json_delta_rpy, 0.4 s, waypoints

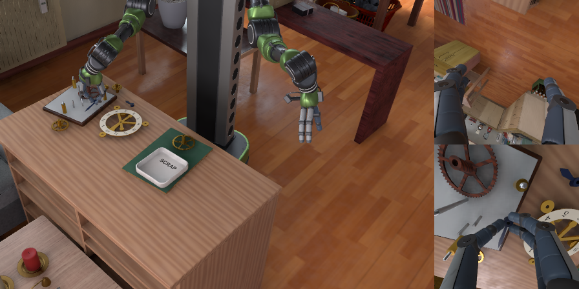R 544 -206 859, -1 0 -100, -40 92 1, 5, tips 0 -11 145, 12 11 147, -12 11 146. L 531 686 1058, 33 34 -88, -94 6 -33, 126, tips 0 75 145, 12 -74 147, -12 -74 147. Base. Camera 1766 919 2073, -68 -31 -67, -46 89 4

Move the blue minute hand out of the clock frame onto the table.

{"right": {"position": {"x": 83.0, "y": 34.1, "z": -0.7}, "rotation": {"roll": 0.1, "pitch": -0.1, "yaw": 17.3}, "grip": 0.00, "thumb": {"thumb_x": 0.0, "thumb_y": 6.7, "thumb_z": -2.4}, "index": {"index_x": 0.0, "index_y": -5.8, "index_z": -1.6}, "middle": {"middle_x": 0.0, "middle_y": -4.4, "middle_z": -1.3}}, "left": {"position": {"x": 0.7, "y": 0.2, "z": -0.7}, "rotation": {"roll": -0.1, "pitch": 0.0, "yaw": 0.0}}}
